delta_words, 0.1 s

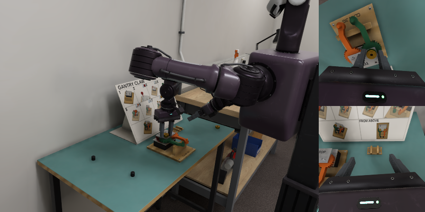R 211 488 1215, -66 64 39, 51 0 86, 90. L 62 517 1042, 0 100 0, -88 0 -47, 32. Base. Camera 604, 2 35 94, 100 -6 0

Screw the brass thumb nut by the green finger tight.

R tipaway 0 L right 0 ccw 3 close 19
